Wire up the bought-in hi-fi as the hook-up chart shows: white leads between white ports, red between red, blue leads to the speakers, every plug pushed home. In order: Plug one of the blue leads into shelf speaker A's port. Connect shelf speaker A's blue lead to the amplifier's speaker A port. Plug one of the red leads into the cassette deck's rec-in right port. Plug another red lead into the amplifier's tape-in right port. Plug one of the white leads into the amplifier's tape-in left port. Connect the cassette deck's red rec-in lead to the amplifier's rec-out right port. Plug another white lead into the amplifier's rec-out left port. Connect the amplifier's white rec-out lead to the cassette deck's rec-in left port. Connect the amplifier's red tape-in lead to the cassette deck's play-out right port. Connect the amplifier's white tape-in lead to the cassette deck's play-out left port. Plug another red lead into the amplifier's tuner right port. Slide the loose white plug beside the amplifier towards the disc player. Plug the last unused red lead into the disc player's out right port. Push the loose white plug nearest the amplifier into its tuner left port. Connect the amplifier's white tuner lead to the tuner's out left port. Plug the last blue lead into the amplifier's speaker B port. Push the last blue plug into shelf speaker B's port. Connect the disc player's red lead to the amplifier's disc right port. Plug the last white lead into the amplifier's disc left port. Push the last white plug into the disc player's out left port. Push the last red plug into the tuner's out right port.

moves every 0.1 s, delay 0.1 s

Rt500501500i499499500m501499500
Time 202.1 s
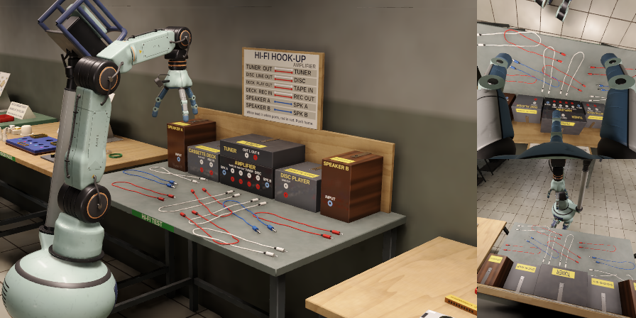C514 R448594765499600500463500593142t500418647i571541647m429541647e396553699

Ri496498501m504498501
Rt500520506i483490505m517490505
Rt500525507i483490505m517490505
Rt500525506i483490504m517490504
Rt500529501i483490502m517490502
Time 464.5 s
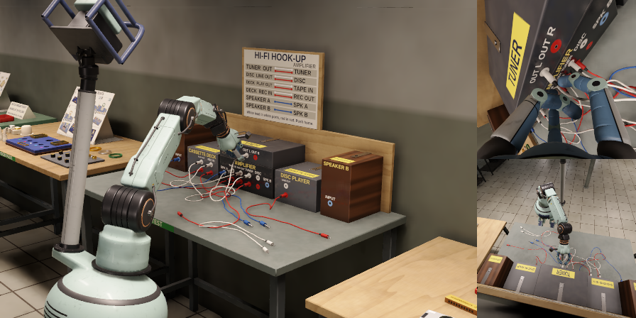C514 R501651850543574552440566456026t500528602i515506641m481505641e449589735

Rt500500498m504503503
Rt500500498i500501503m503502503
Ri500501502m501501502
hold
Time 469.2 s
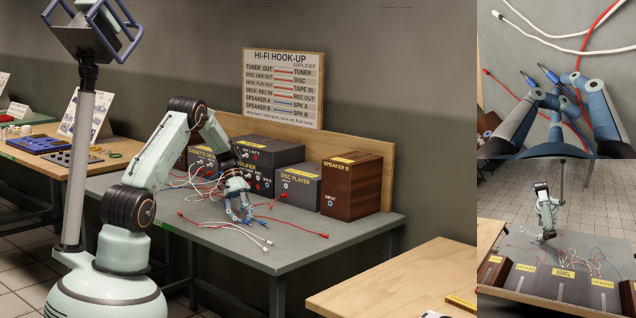C514 R504686762526582449463557573017t500528602i509505645m491505645e458586728

Ri493498496m507498496
Ri492501497m508501497
Ri491500496m509501496
Rm509500496
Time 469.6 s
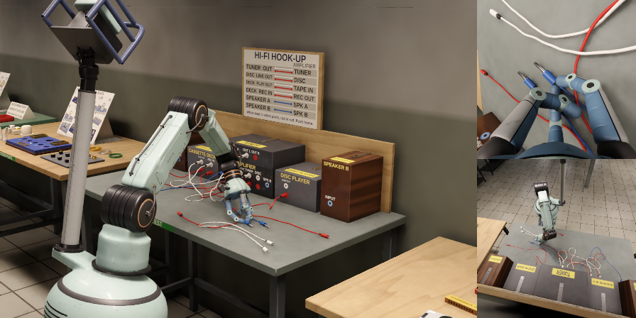C514 R504686762526582449463557573015t500528603i509503643m491503643e459586729

Ri490499495m510499495
hold
hold
R500496500
R500492500
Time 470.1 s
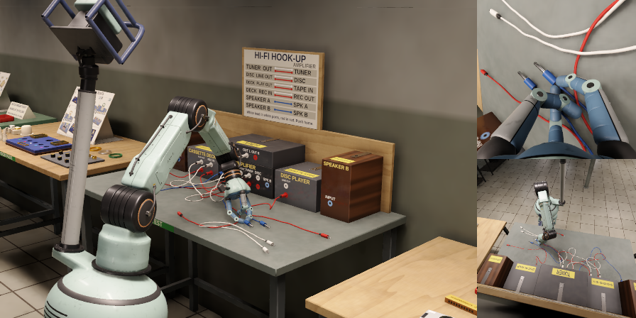C514 R504686762525582449463557573015t500528602i509503643m491503643e459586728

R500489500
R500490500
R500494500
hold
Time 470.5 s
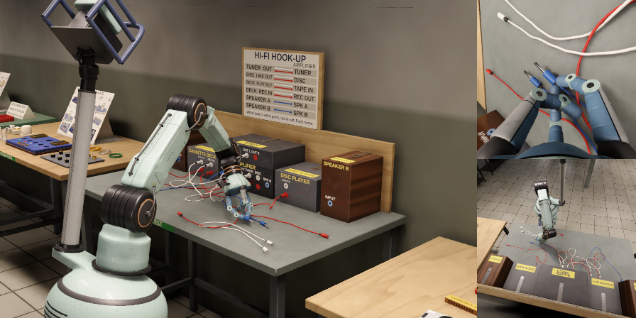C514 R504682762526582449463557573015t500528602i509503643m491503643e458584727

hold
hold
Rt500500497i489496495m511496495
Ri485494490m515494490
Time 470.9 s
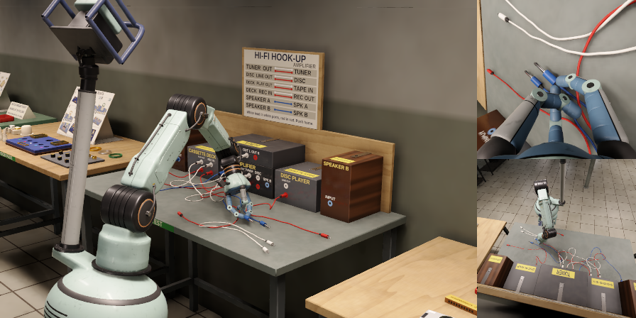C514 R504682762526582449463557573015t500528602i509503643m491502643e458584727

hold
Ri486496491m514496491
Ri486499492m514499492
Rt500500501
Rt500500502
hold
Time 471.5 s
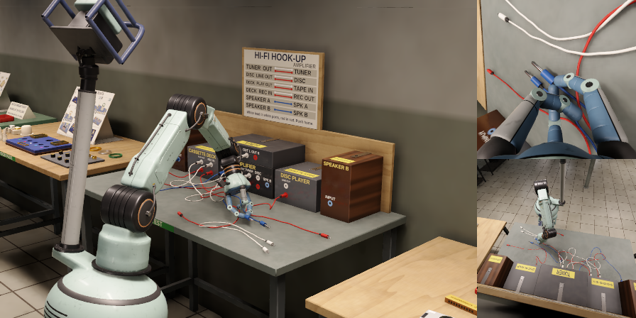C514 R504682762526582449463557573014t500528601i508499642m492499642e458584727

hold
R500494500
R500487502500498500500
R500481509500491500500
R500478517499483499500
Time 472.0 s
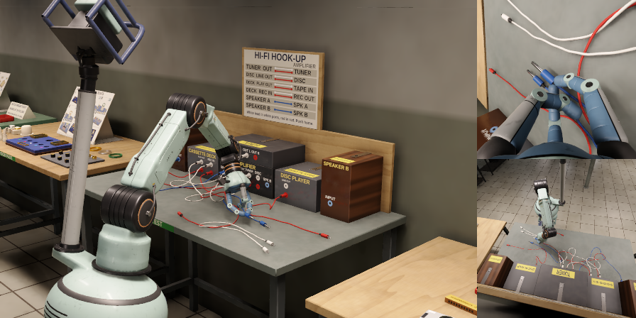C514 R504678763527582450461557572014t500528602i508499642m492499642e456582726

R500481525499474499500
R500486531499468499500
R500490534499465498500
R500493534499465498500
